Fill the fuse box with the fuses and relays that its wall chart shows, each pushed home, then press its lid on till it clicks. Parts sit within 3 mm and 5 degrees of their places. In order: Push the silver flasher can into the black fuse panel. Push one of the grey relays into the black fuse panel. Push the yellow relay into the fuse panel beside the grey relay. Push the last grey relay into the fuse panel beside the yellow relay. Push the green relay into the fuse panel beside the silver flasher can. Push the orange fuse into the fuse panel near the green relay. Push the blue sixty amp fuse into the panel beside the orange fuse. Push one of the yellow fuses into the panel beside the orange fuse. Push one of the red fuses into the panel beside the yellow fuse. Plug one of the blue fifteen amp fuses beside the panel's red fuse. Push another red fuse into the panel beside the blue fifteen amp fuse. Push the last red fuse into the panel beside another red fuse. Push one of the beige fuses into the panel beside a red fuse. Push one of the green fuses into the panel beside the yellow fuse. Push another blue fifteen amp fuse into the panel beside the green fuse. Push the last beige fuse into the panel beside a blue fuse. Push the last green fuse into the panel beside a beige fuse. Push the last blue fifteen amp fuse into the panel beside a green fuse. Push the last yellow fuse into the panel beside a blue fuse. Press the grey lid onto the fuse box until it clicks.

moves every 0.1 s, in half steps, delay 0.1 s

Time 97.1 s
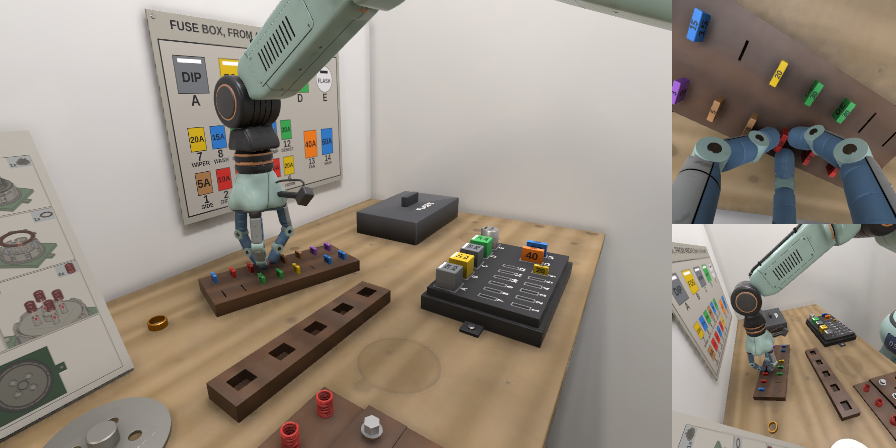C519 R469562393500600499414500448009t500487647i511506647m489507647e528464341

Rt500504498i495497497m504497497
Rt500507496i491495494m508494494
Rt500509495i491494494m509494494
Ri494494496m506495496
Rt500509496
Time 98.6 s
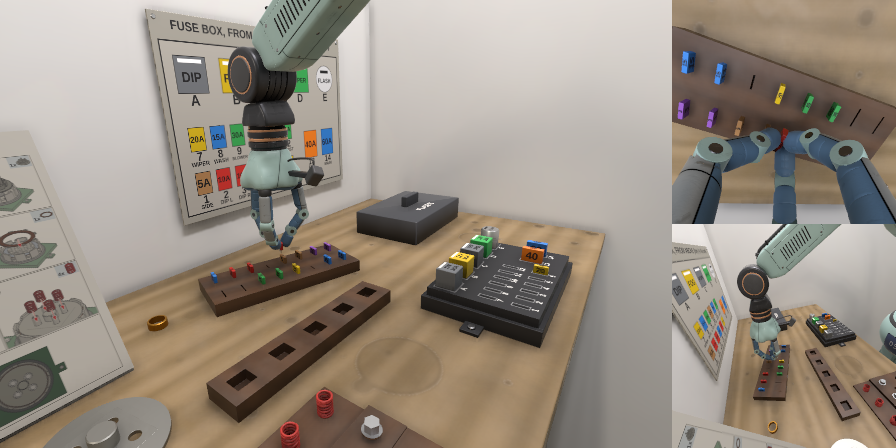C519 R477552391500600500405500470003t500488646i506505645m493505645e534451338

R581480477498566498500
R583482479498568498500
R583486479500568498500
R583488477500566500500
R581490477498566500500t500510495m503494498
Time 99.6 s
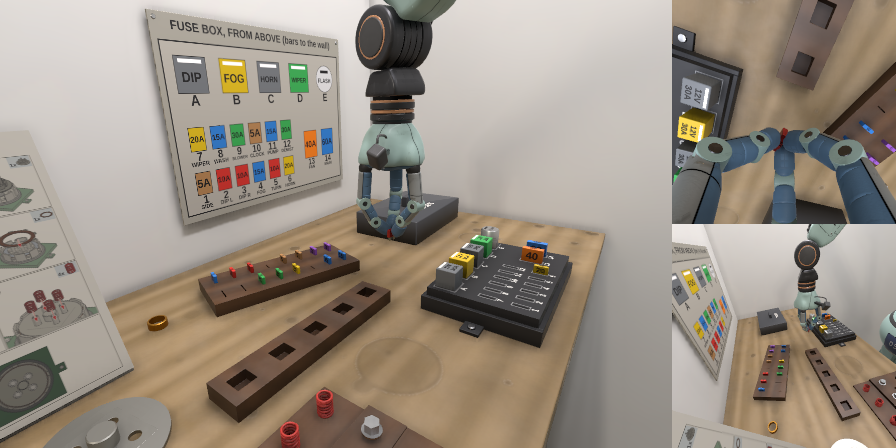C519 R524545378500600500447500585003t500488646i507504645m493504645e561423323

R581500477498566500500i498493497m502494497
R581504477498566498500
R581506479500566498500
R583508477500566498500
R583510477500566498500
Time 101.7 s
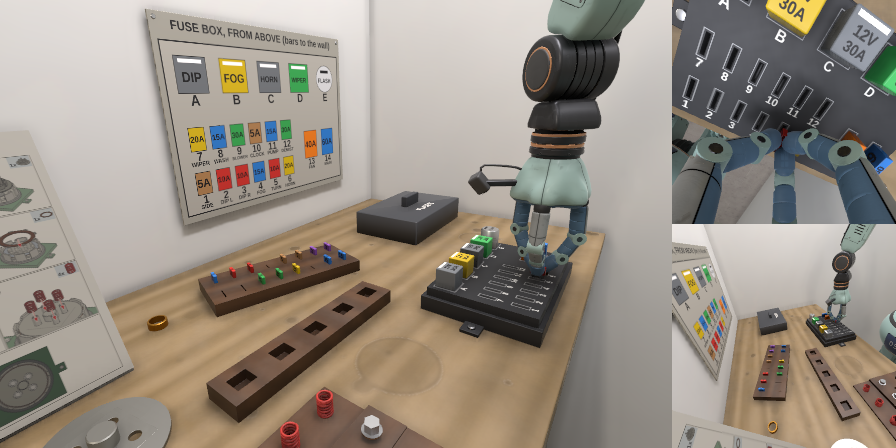C519 R570557365500600500566500576000t500489645i505504644m494504644e574419322

R500516500
R500522500
R500526500
R500520500t500524485i474484477m525484478
hold
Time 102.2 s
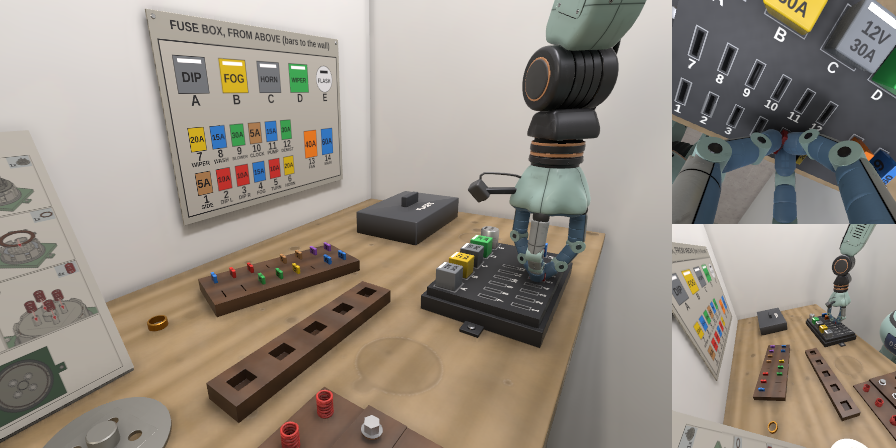C519 R570559365500600500566500576000t500490644i505504644m495505644e573420324

hold
R502518502
Rt500517490i480487484m520487484
R502510502t500506497i493495495m507495495
R502502502t500499500i501500500m499500500
R500500502t500497500i502502500m498501500
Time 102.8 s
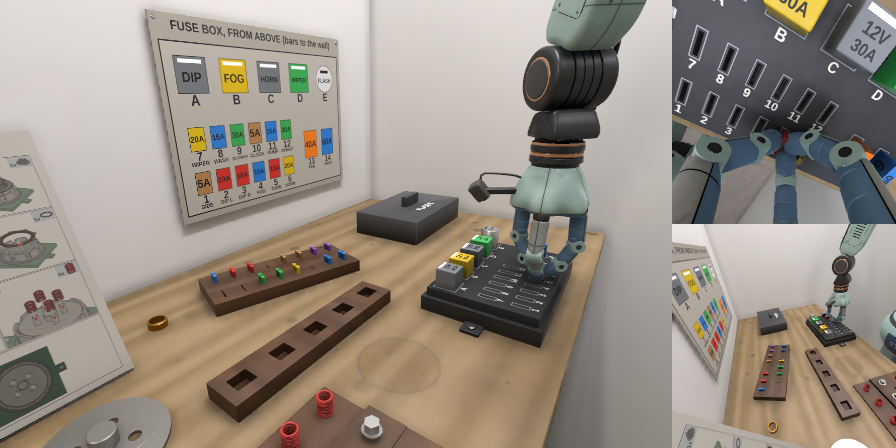C519 R570559365500600500566500576002t500489645i505505644m494505644e573420324

R500500500500500500500t500496500i503502500m496502500
R500498500
R500494500i502501500m498501500
R500484502t500501499i502501500
R498472502500496500500
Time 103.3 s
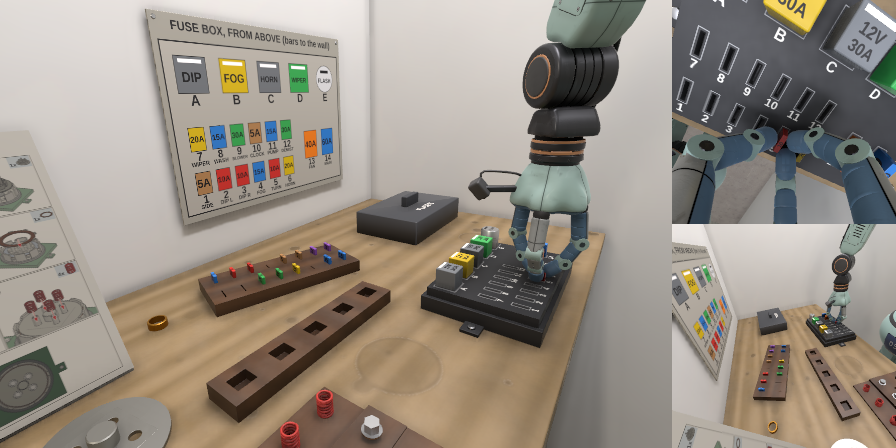C519 R570558365500600500566500576010t500485645i509507644m490507644e574420324

R486462507500482500500t500499501i505502501m496501501
R471458512500466500500t500497502i505502502m495502502
R457466520500452500500i505501502
R448476525500440500500t500498501i503501501m497501501
R444484527500436500500
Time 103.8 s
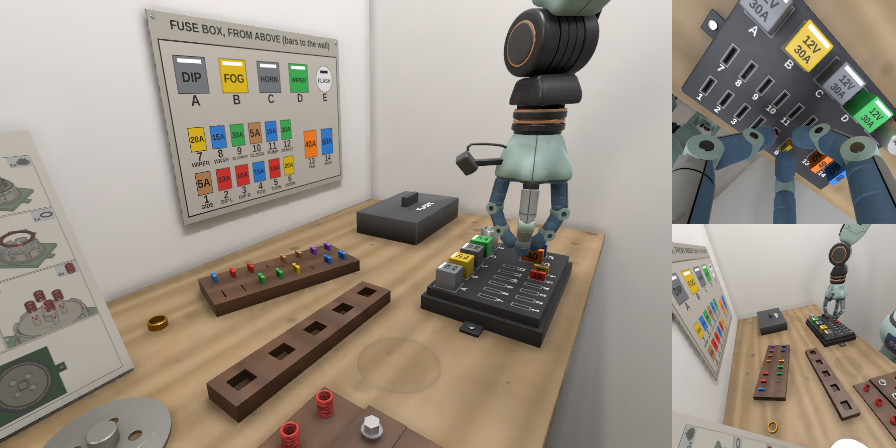C519 R562549368500600500541500591018t500483646i514509646m486509646e574417317

R444490527500434500500
R444494527500434500500i501500500m499500500
R444496527498434500500t500499500
R442496529500434502500
R444498527500434502500
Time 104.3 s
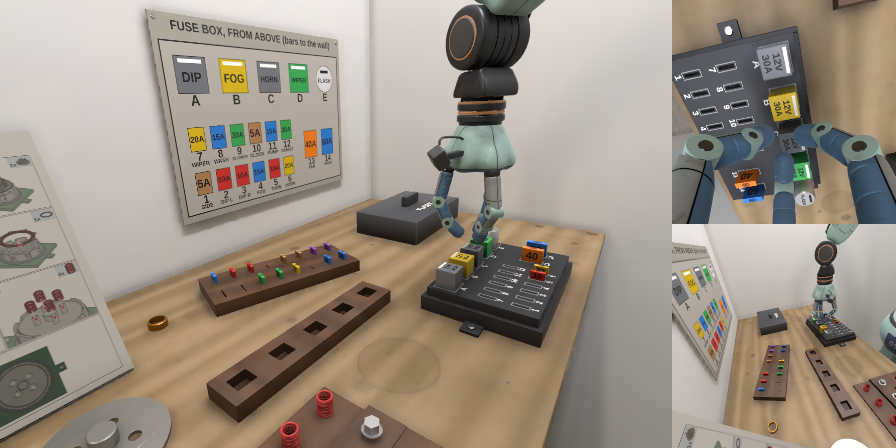C519 R547546376501600499480501598020t500482646i516509646m484509646e569419320

R444500527500434502500
R444502527500434500500
R444504527500434500500
R444504527500434502500
R444506525500434502500
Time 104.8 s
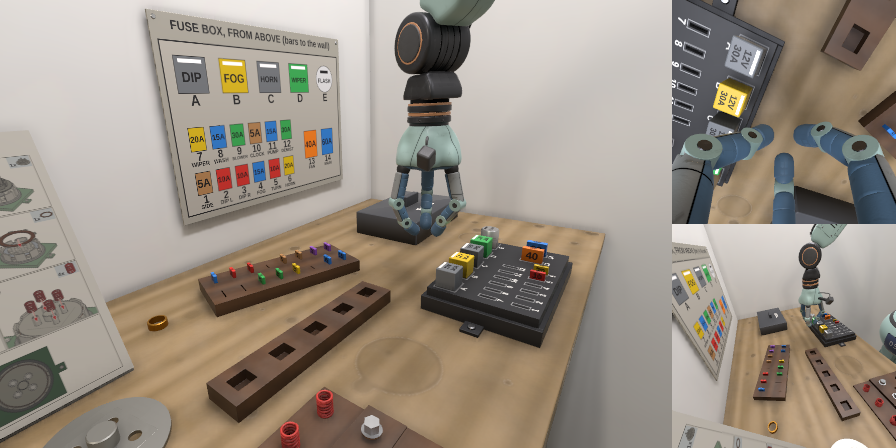C519 R531547384500600499422501563021t500481646i516509646m484509646e561426328

R444506527502434500500
R444508527502434500500
R444510527500434502500
R444510527500434502500
R444512527500434500500
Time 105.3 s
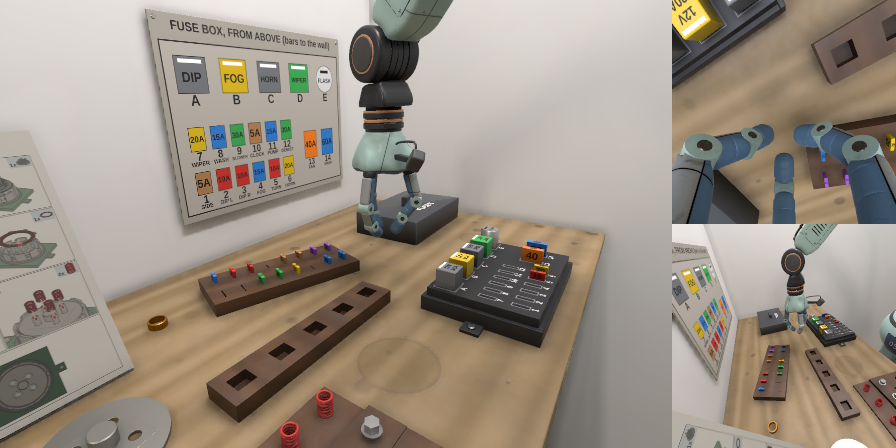C519 R517549390500600499401500512021t500481646i516509646m484509646e555431333

R446514525500436500500
R447516523500438502500
R455516521502446502500
R465518518502456500500
R477520511500472500500
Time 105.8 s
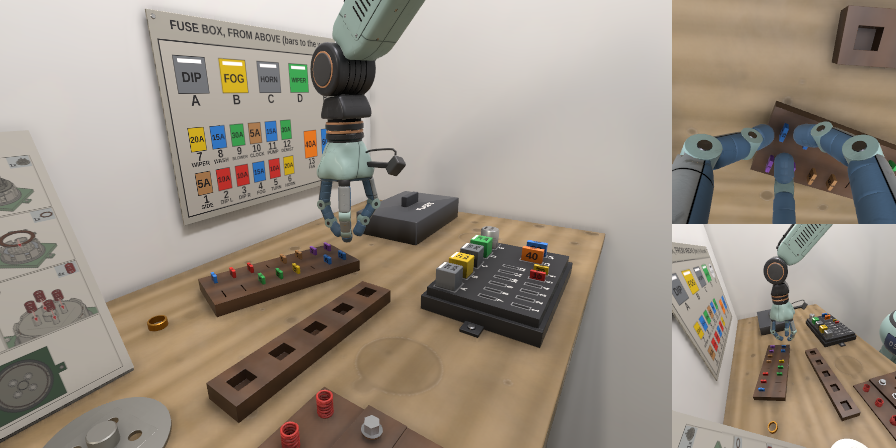C519 R503552397500600499409500458021t500481646i516509646m484509646e547441339

R486520505500484502500
R494512504
hold
hold
hold
R500510500
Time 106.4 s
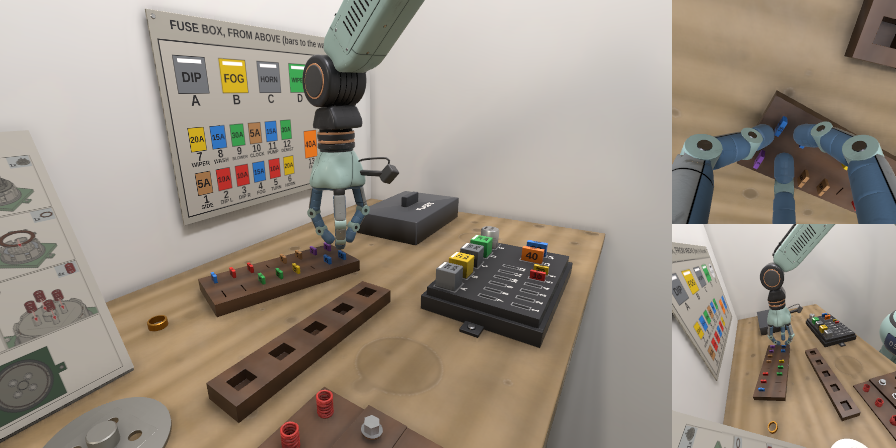C519 R501556398500600499415499448021t500481646i516509646m484509646e544444341

R500518500500498498500
R500522500
R500522500500500500500
R500520500
R500514500
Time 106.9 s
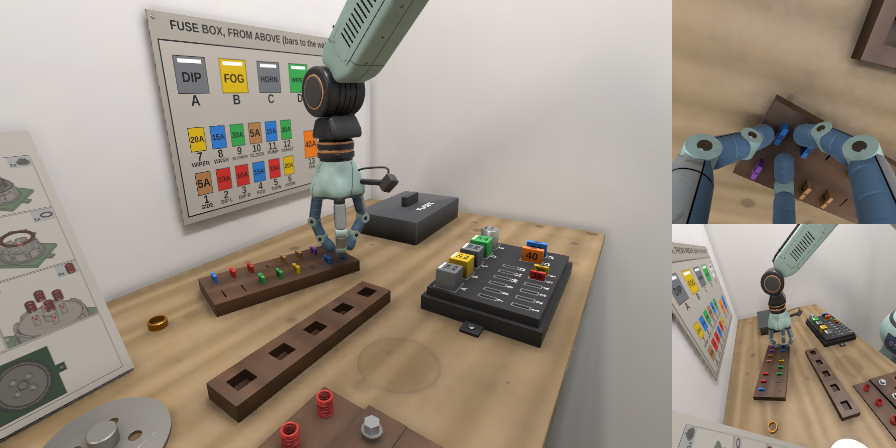C519 R501560398500600499415500448021t500481646i516509646m484509646e543447342

hold
hold
Rt500504500i496498500m504498500
hold
Rt500504500m504498500
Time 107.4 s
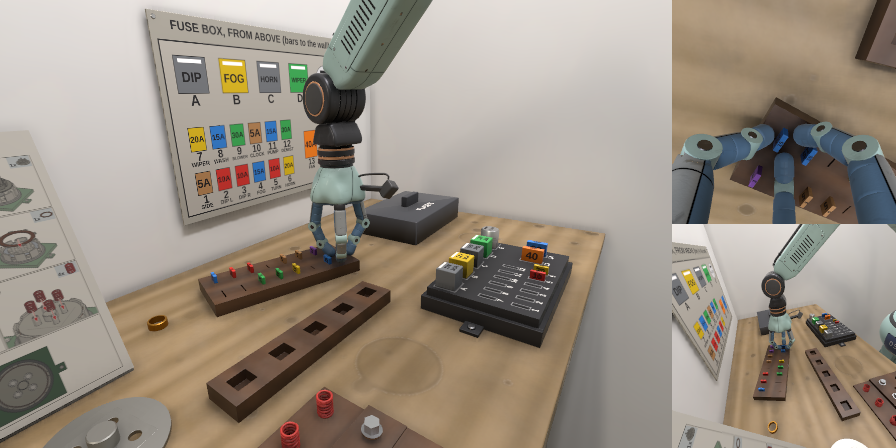C519 R501562398500600499415500448019t500482646i515509646m485509646e543448343

Rt500504500i496498500m504498500
Rt500504500i496498500m504498500
Rt500504500i496498500m504497500
Rt500501500i500499500m500499500
Rt500503498i497497497m504497497
